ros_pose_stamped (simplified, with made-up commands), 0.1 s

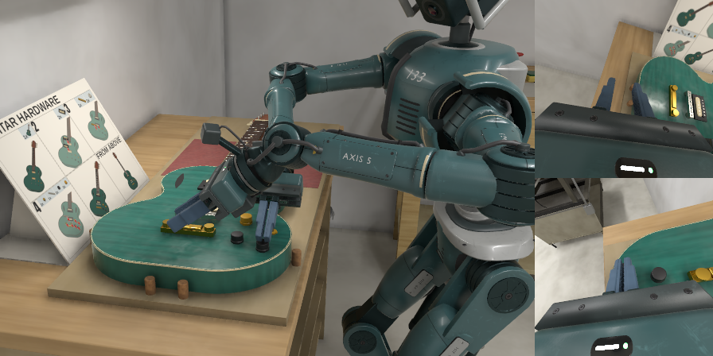R 412 249 102, 16 81 -56, 98 -19 1, 4. L 539 376 199, 79 -12 -60, -15 -99 0, 31. Base. Camera 410 1197 616, 0 -92 -39, -100 0 1
right_pose: {position: {x: 0.4122, y: 0.2494, z: 0.1025}, orientation: {x: -0.679, y: -0.563, z: -0.365, w: 0.297}}
right_gripper: {position: 0.0038}
left_pose: {position: {x: 0.5395, y: 0.3757, z: 0.1991}, orientation: {x: 0.893, y: -0.067, z: 0.443, w: 0.033}}
left_gripper: {position: 0.0308}
base: {forward: 0.0000, left: 0.0000, turn_left: 0.000}

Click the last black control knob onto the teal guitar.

right_pose: {position: {x: 0.4126, y: 0.2466, z: 0.0850}, orientation: {x: -0.691, y: -0.568, z: -0.346, w: 0.284}}
right_gripper: {position: 0.0069}
left_pose: {position: {x: 0.5414, y: 0.3769, z: 0.1978}, orientation: {x: 0.894, y: -0.066, z: 0.442, w: 0.034}}
base: {forward: 0.0001, left: 0.0001, turn_left: 0.000}
